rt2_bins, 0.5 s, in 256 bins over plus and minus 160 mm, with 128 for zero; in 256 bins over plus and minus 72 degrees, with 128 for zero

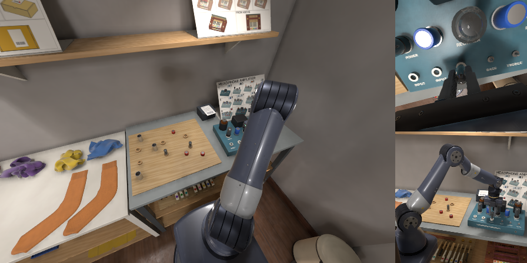R 418 -382 950, 0 0 -100, -2 -100 0, 19. Base. Camera 16 122 1567, 65 -26 -72, -37 -93 0

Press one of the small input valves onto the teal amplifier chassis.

0 128 128 119 128 128 127 234 128 128 128
